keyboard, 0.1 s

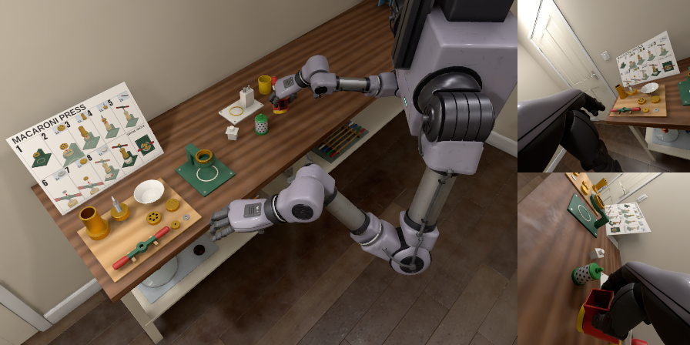R 65 925 1178, -11 91 40, -98 -2 -22, 29, tips 15 26 124, 23 70 126, 5 70 125, -12 42 56, -28 39 51. L -75 772 504, -27 96 11, 96 28 -7, 96, tips 15 12 123, 26 -105 124, 5 -106 125, -16 -106 122, -40 -102 103. Base. Camera 1854, -2 75 66, 100 3 0

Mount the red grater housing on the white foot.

R> a7 r5 w4 k3 e3 x15
